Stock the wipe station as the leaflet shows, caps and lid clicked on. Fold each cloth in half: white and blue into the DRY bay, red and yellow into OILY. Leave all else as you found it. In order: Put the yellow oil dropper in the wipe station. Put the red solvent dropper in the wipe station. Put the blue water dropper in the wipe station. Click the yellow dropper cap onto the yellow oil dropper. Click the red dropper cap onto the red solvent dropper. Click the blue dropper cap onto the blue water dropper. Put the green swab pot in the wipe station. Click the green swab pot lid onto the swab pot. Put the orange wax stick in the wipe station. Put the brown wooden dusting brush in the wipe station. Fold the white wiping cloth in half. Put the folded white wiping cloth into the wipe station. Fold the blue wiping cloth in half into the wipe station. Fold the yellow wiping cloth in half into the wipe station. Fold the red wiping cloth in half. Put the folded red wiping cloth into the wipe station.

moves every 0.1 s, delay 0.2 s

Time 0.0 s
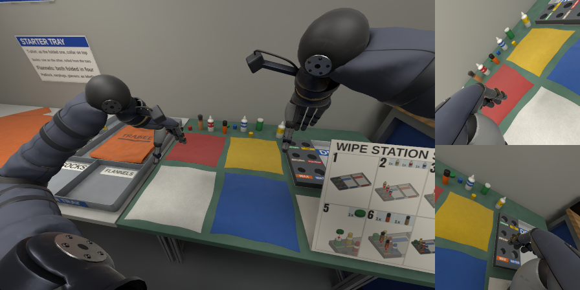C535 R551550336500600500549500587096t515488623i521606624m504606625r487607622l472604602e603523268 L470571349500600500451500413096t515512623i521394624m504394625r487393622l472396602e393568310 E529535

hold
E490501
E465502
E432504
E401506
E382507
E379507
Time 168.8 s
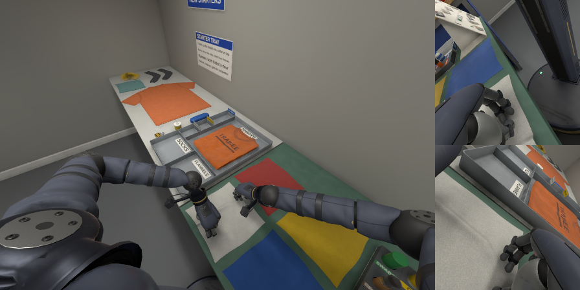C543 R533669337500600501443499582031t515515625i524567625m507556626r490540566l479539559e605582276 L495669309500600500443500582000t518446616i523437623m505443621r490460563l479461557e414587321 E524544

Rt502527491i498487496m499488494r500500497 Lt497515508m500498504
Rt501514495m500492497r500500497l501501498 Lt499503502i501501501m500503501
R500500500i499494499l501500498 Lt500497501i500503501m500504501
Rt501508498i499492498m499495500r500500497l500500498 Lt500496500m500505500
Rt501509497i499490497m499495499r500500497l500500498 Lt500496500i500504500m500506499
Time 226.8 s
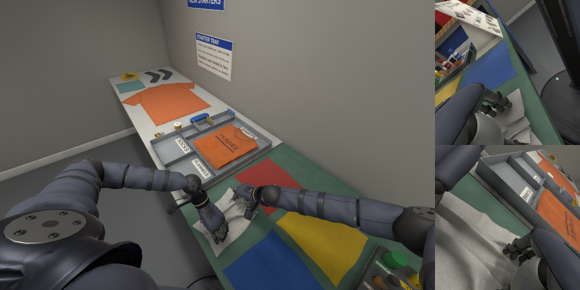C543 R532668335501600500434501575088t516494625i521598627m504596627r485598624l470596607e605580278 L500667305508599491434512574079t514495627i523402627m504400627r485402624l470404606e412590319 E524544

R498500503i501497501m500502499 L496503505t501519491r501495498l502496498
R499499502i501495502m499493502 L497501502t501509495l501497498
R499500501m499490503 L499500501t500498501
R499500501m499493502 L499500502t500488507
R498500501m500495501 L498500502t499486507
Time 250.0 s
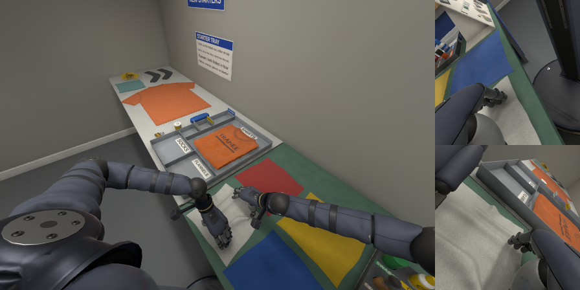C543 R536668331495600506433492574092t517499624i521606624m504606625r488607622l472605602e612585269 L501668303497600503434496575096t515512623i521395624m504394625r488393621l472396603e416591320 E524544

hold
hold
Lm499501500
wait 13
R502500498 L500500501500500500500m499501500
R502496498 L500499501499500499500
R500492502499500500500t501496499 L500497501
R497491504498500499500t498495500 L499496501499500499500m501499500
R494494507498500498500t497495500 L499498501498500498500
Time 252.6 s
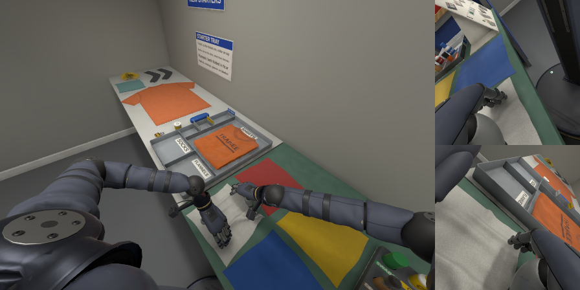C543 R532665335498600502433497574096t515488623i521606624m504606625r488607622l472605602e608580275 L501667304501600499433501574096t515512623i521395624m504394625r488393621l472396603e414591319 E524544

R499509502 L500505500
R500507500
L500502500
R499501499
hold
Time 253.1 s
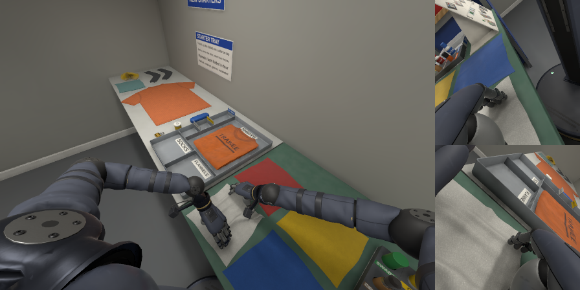C543 R532668336499600501433498574096t515488623i521606624m504606625r488607622l472605602e605582276 L501669304501600499433502575096t515512623i521395624m504394625r488393621l472396603e414591319 E524544

hold
R500500500
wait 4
R500501500
R500503500 L500502499
R500503500 L500503499
R500504500 L500503500
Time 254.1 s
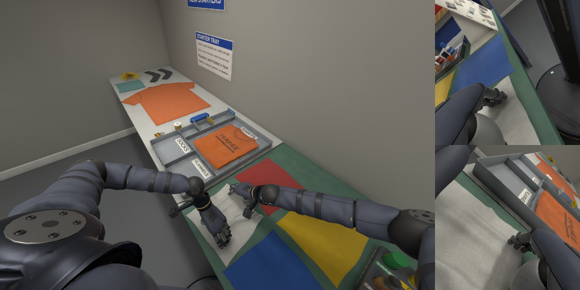C543 R531669336499600501433498574096t515488623i521606624m504606625r488607622l472605602e605582276 L501669304501600499433502574096t515512623i521395624m504394625r488393621l472396603e414592319 E524544

L500504500
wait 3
Rm501501500 L499503500m499498501
Rm501502501 Lt500498501
Lt501498501m499498500
Lm500498500
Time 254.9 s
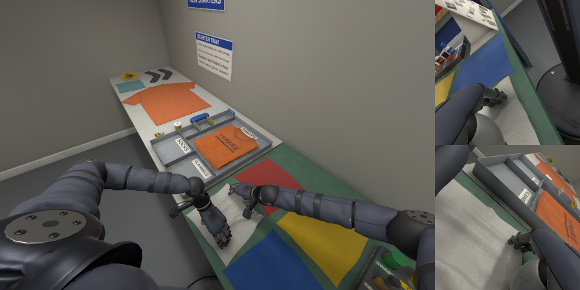C543 R531669336498600502433498575096t515487623i521606624m504606625r488607622l472605602e605583276 L501669304502600498433502574096t515513623i521395624m504395626r488393621l472396603e414592319 E524544

Rt500502500
Lt501498501m500498500
Lm500497500
hold
hold
Rt500509503i500494501m500498500r500497500l500498502 Lt501495502i500503501m500501500r500504500l500503502
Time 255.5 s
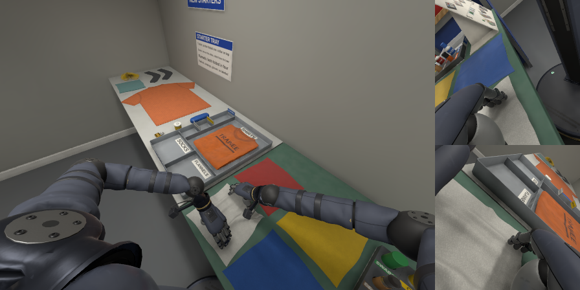C543 R531669336498600502433497574096t515488622i521606624m504606626r488607622l472605602e605583276 L501669304502600499433502574096t515513623i521395624m504394625r488393621l472396603e414592319 E524544

Rt500519502i500484501m500489499r500488500l500491505 Lt500488502i500511501m500511500r500512500l500510505
Rm500489500 Li500511501r500512500
Rt500507501i500488500m500488500r500489500l501490505 Lt500485502i500512500m500512500r500512500l500510504
Rt500500501i500488500m500487501r500489500l501489503 Li500511500m500513501r500512500l500511502
R500504501i500487500m500487500r500488500l501489502 L499504501t500495502i500512500m500513500r500512500l500510501
Ri500488500m500488500r500489500l500489501 Lt501502500i500512500m500512500r500512500l500513500
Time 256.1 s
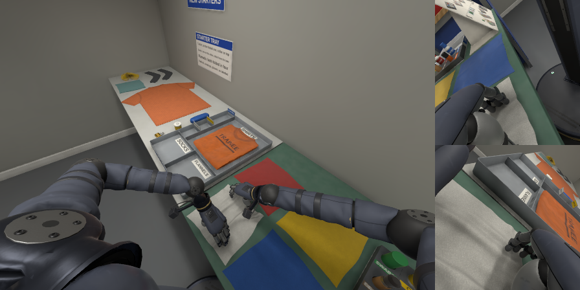C543 R531669337499600502433498574082t515495624i521587625m504597625r488592622l473592608e604582277 L501669304502600499433502574086t514506624i521409625m504402625r488409622l472411609e414592319 E524544

Ri500488500m500488500r500488500l500488500 L500505500i500512500m500500499r500512500l500513500
Ri500489500m500488500r500488500l500488500 Lt501501500i500512500m500498500r500512500l500507500
Ri500495500m500488500r500489500l500495500 L498504502t501493502i500502500m500501500r500499500l500494500
Ri499494500m500488500r500495500l500495500 L498503502t501480503i500507499m500506500r500493500l500490500
Ri499498500m500495500r500498500l500499500 Lt501468502i500513499m500510500
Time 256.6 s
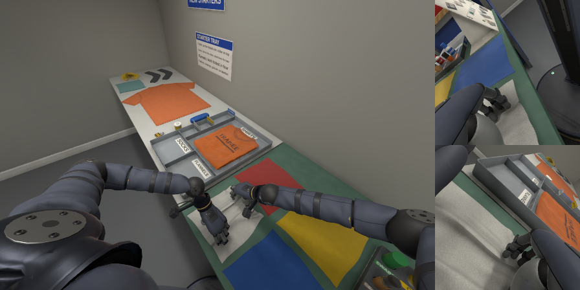C543 R531669337498600502433498574067t514494625i521572626m504580625r488573622l473574609e604582277 L501669304502600498433503575083t515509624i521416626m504407625r488426622l472424609e414592319 E524544

Rt501512502i499493499m500499500r500499500l500498500 L499504501t502464501i499516499m500509500
Rt501525502i500488497m500496498r500498500l500499500 L500504499t502466499i499514499m500508500r500501500l500501500
Rt502535501i500483495m500493498 L501503497t502468497i500511498m500507499r500504500l500504500
Rt502533500i500488496l500499500 Lt502471496i500508498m500507499r500506500l500505500
R500504501t502531499i500493498m500495499r500499500l500498500 L501503498t503472492i500512497m500513498r500509500l500509500
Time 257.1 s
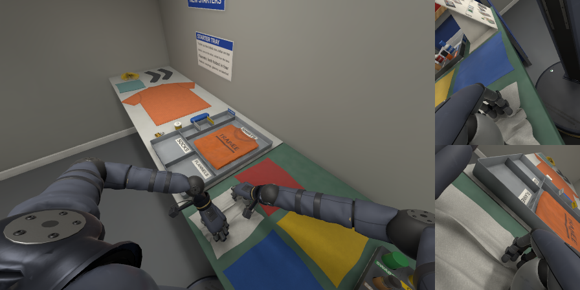C543 R532669336499600501433499575054t514499625i521560623m504575624r488569622l473572609e605582277 L501668305501600500433500574044t515485626i520433624m504420625r488419622l472418609e414591319 E524544

R498503502t501528498m500497500r500498500l500497500 Lt502478492i500514497m500515498r500516500l500516500
Rt502525497i500498500m500497500r500497500l500497500 Lt501488495i500513498m500514499r500515500l500515500
R498503502t502528493i500492499m500490499r500494500l500494500 L500502501t500498500i500508500r500513500l500513500
Rt502521494i499487499m500485499r500486500l500486500 L500503501t499504502i500506500m500505501r500509500l501508500
R500502501t500505498i499491501m500488500r500484500l500484500 L499504501t499506503i500504500r500507500l501507500
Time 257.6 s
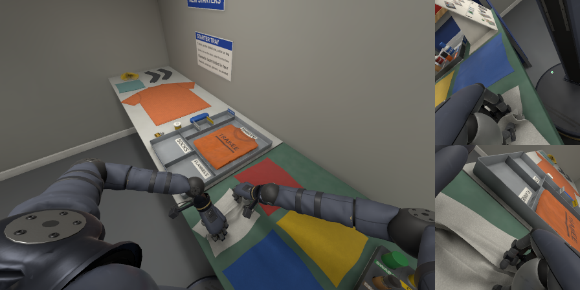C543 R532669336500600501433499574018t516526624i521552621m504567623r488566622l472568609e605582277 L501669304501600499433502574003t517459619i521445623m504438623r488438622l472436609e414592319 E524544

Rt500495501i500494501m500493501r500485500l500486500 Lt499507503i500503501r500506500l500506500
R501503501t500496501m500496501l501491500 L498504502t499506502i500501501m500501501r500505499
Rt500496501i500498500m500497501r500495499 Lt499505502i500501501m500501501r500504499l500504500
R500504500i500500501m500497501 L498504503m500502501r500504500
Rt500497501i500501501 Lt500503501l500503500
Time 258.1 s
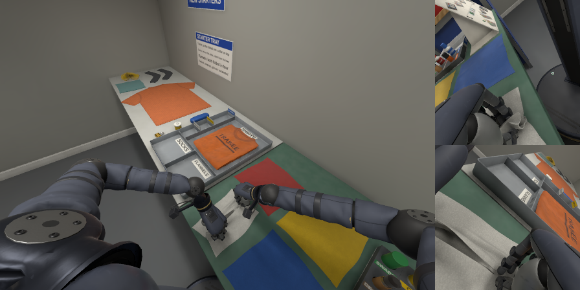C543 R531669336498600502433498574006t516528623i521543623m504554624r487548622l472549610e605582277 L501669304502600498433503574009t515468623i521447624m504441624r488447622l472445609e414592319 E524544

Rt500498501i500502501m500497501 L498504502m500501501l500502500
R502504499 Lr500502499
R502504499
Rm500497500 L498503502i500501500l500501500
Lr500501500
hold
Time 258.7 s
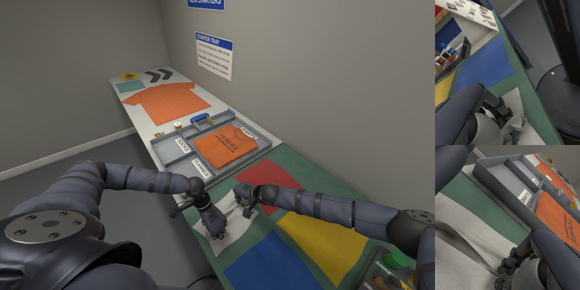C543 R531669337498600502433497574007t515526624i520545624m504551625r487547621l473549610e605582277 L501669304502600498433503574011t515470624i521446625m504443625r488450621l472448609e414592319 E524544

L499504501t500501501i500502500
hold
R503504499i501501500 Lm500501500
L498503502t500499500i500502500r500501500l500501500
Lm500502500
Li500503500r500502500l501502500
L499504501
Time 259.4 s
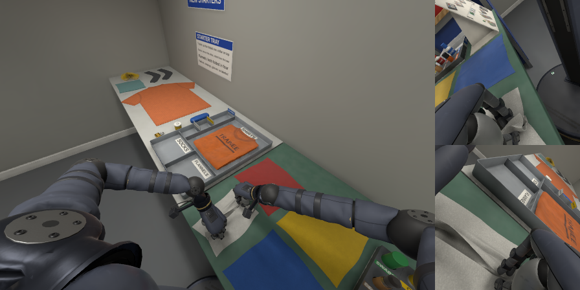C543 R531669337498600502433497574006t515526624i521543623m503551625r487547621l473549610e605582277 L501668304502600498433503574011t515471624i521447626m504443625r488451622l472449609e414592319 E524544

Lt500499500
Lt500498500i500503499m500502500l500501500
hold
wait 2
R503503498503501502500t499492502i501516505m500509503r498512504l496511502 L498503503497500498500t499507502i501491503m500491503r498488504l497490502
R504503496506501505500t499478502i503542506m500534504r497538505l494532502 L497502503494500495500t499525502i501469504m499469504r498469506l494469502
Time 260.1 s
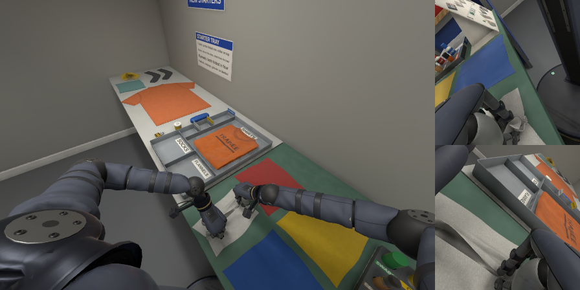C543 R531669337498600502433497574006t515526624i521542623m503551625r487547621l473549610e605582277 L501668304502600498433503574008t515470625i521449626m504445625r488453621l472451609e414592319 E524544

R504502497t500465500i502553504m500548502r498553501l497546496 Lt500540499i500449499m500456501r497451502l497454497
R503504498500500500500t501463499i500549498m501546497l501539493 L499504502500500500500t500542497m500457497r501457498l501459493
R503506499498500498500t501465495i498530495m501526496r503522497l505526491 L498505503t501543493i499473495r503474496
R502506500497500498500t501468491i498516496m501512497r503512497l503512495 L497505504501500502500t501537490m500489497r503487497l503490495
R502505500t501473491l502506497 L498503503501500502500t501530490i500496499r501492497l502493496
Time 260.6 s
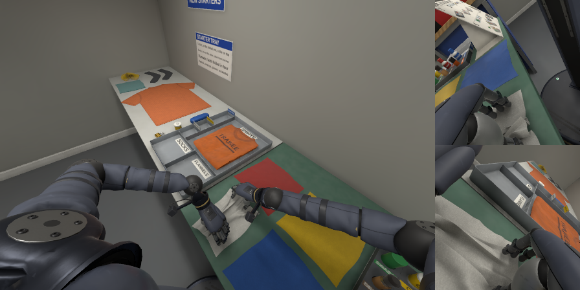C543 R531668336494600507434491574079t515504627i522596627m504600627r485598624l469595607e607585274 L501668304506600494434509574078t515494626i521401626m504399627r486404625l469405607e413592319 E524544

R502503500499500499500t501481492 L500501501501500501500t501518492
Rl501501499 L501500499t500499501r500497499l500494497
Rt500501500 L500501498501500500500t499491504
R500501500t499512505 L500501499t499486506
R499503501499500499500t499514506 L500501500501500501500
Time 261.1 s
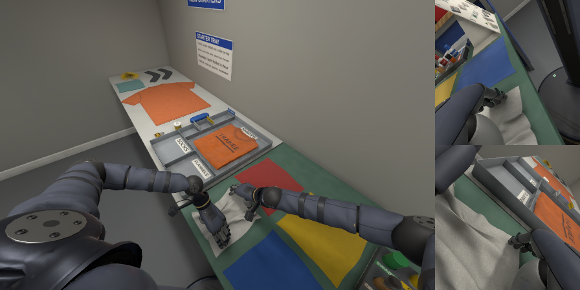C543 R532669336496600504434494575096t516472616i521606624m504607625r488607622l472601604e607584274 L501669304504600496433506574096t516525618i521394624m504393625r488393621l472398604e413592318 E524544

R499503501t499511505 Lt500494502
R500504500t500509504 Lt500494502
Rt500508503m499500500
R500503500499500500500t500509503 L500502501500500500500t500495502
Rt500509503 Lt500495502
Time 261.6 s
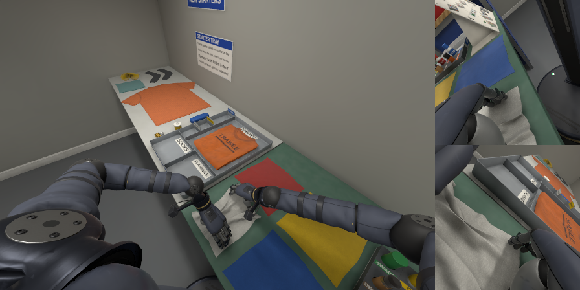C543 R532669336497600504434495575096t515483621i521606624m504606625r488607622l473601604e606584275 L501669304503600497433504574096t515514622i521395624m504393625r488393622l471396602e414592319 E524544

R500503500t500509503 L500502500500500500500
R500502500500500499500t500510503 L500502500t500495502
hold
Rt501509503 L500501500500500500500
hold
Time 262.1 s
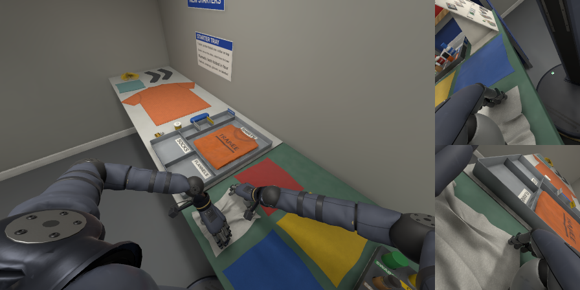C543 R532669336498600503433497575096t515487623i521606624m504607625r488607622l473601604e606583275 L501669304502600498433503574096t515513623i521395624m504393625r488393622l471396602e414592319 E524544

R500502501 L501502500
R500502501499500500500
Rt501508502 L500502500t499495502
Lm500500501
Rm500499501
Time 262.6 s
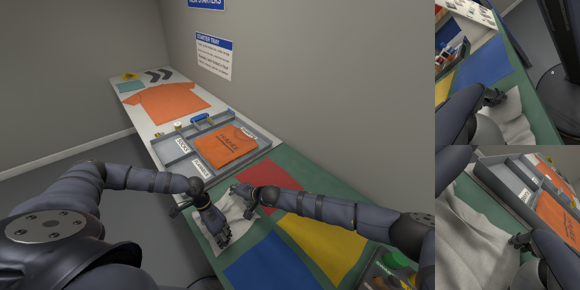C543 R532669336499600502433498575096t515489623i521606624m504607625r488607622l473601604e605583276 L501669304502600499433502574096t516513623i521395624m504393625r488393622l471396602e414592319 E524544

Rt501505501
Rt501504501
R500502500
Rt500503501m500499500 Lm501500500
Rt500502501
hold
Rt501501500 L500502500500501501500
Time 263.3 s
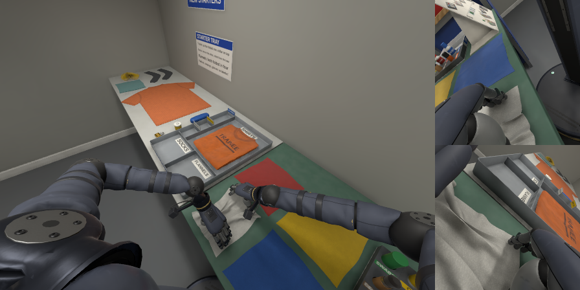C543 R532669336499600502433498575096t515491624i521606624m504607625r488607622l473601604e606583276 L501669304502600498433502574096t516512623i521395624m504394626r488393622l471396602e414592319 E524544

Rt501500500 Lt498495501
R501503500 Lm500501500
Rt501500500
L500503500500500500500t500498501
Rt500499499
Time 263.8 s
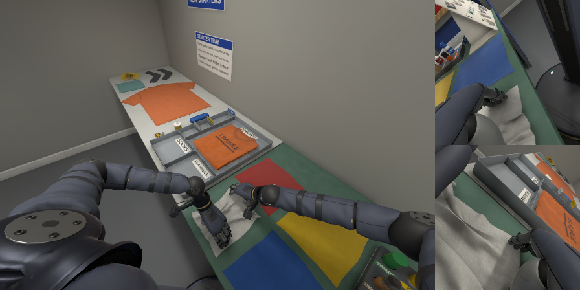C543 R532669336499600502433498575096t515490624i521606624m504606625r488607622l473602604e605583276 L501669304501600499434502575096t514510623i521395624m504393625r488393622l471396602e414592319 E524544

L500502500t500499501
hold
hold
Rt501501500 Lt500499500
Lt501500500
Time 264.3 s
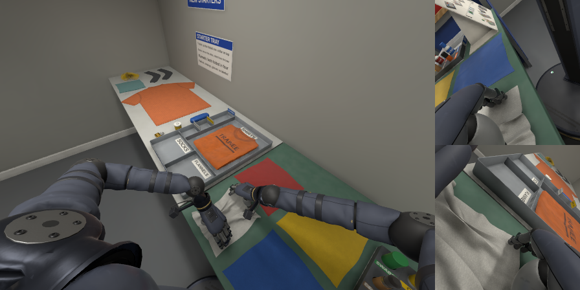C543 R532669336498600502433497575096t515489623i521606624m504606625r488607622l473602604e606583276 L501669304501600499433502575096t514511623i521395624m504394625r488393622l471396602e414592319 E524544

Rt501502501
R500502500t501503501 Lt501500500
hold
Lt501500500
Rm500499501
Rt501502500
hold
Lm500499500
Rt500502500
Rt500502501
Lt502499500
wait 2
Rt500501500
